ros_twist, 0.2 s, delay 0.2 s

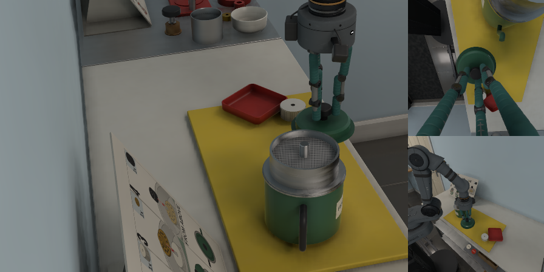R 392 -162 129, -1 0 -100, 61 79 -1, 30. Base. Camera 513 933 815, 8 -82 -56, -100 -6 -6

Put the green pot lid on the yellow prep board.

twist: {linear: {x: 0.000, y: 0.001, z: -0.096}, angular: {x: 0.00, y: 0.00, z: 0.00}}
gripper: {position: 0.020}
cmd_vel: {linear: {x: 0.000, y: 0.000}, angular: {z: 0.00}}
